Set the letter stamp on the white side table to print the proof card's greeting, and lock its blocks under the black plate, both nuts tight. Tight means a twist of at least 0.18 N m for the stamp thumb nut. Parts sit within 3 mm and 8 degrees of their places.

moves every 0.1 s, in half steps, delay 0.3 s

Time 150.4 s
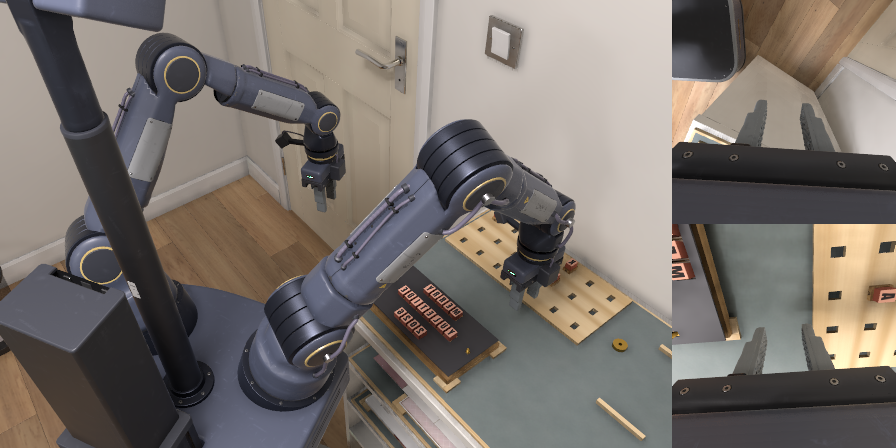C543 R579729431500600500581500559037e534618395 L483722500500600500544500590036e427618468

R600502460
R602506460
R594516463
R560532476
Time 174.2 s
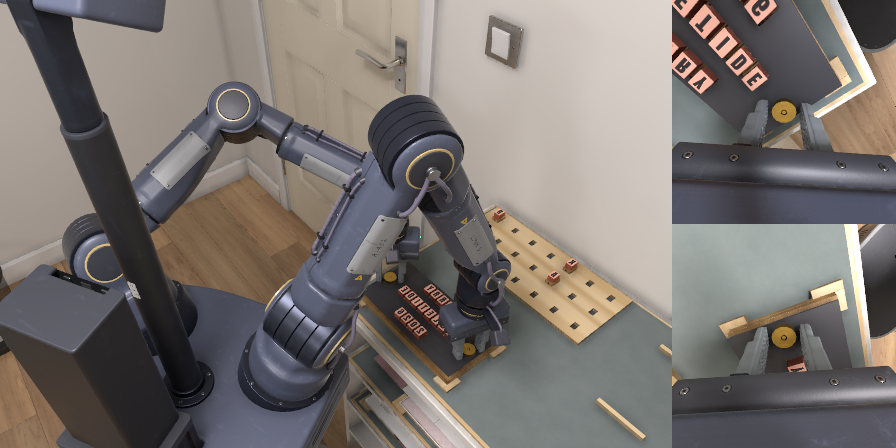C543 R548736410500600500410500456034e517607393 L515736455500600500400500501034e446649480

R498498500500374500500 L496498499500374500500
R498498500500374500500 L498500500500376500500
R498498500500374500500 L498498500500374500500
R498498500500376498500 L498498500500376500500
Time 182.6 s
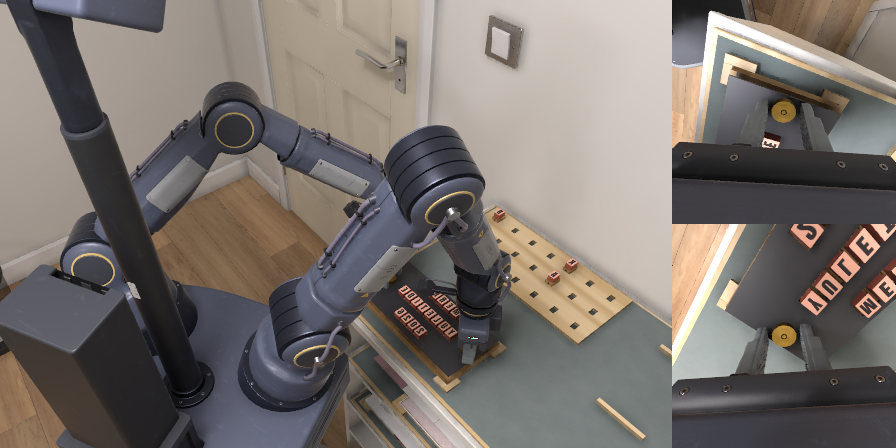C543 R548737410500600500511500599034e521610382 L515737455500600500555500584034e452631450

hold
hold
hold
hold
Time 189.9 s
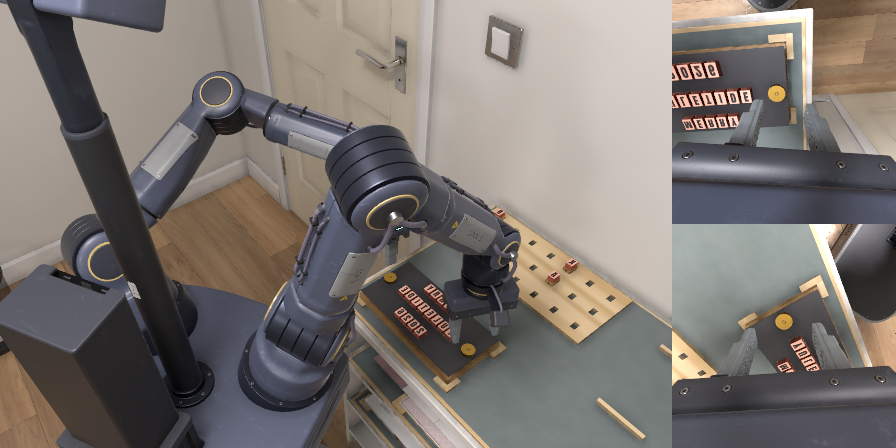C543 R548717405500600501402500481067e503604371 L511717457500600500456500590051e438645486

hold
hold
hold
hold
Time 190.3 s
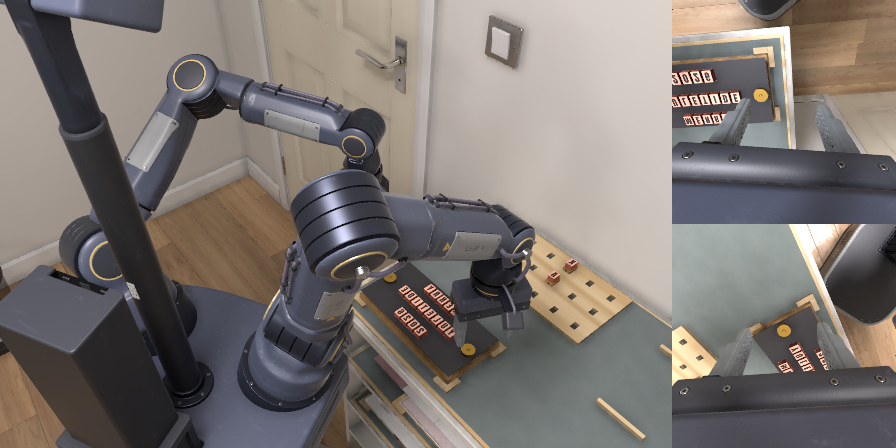C543 R549708397500600500402500481070e496606359 L503708461501600500456500590070e430639489

hold
hold
hold
R498498500
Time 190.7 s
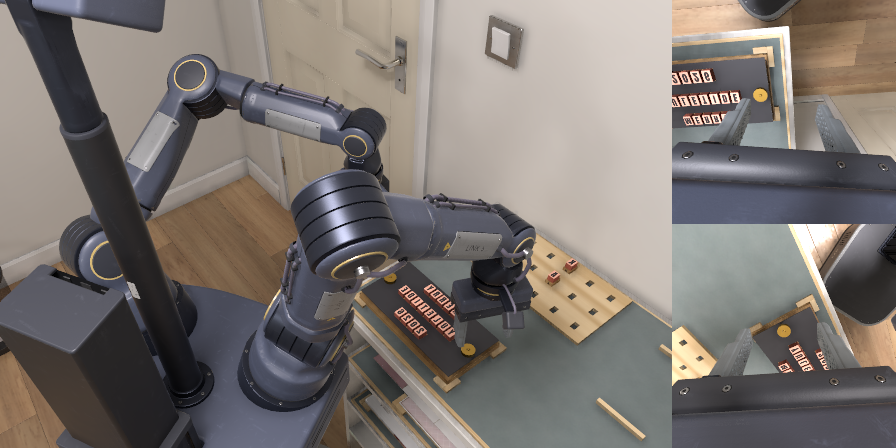C543 R549708397500600500402500481070e496606359 L503708461500600500456500590070e430639489

hold
hold
hold
hold
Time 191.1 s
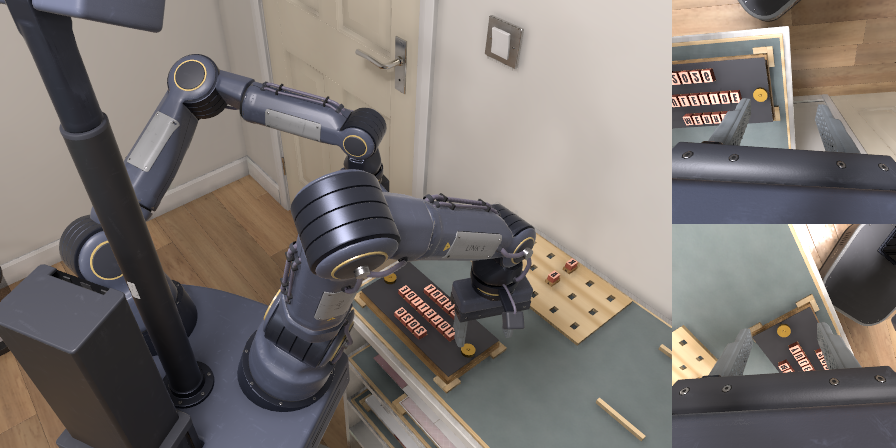C543 R549708397500600500402500481070e496606359 L503708461500600500456500590070e430639489

done
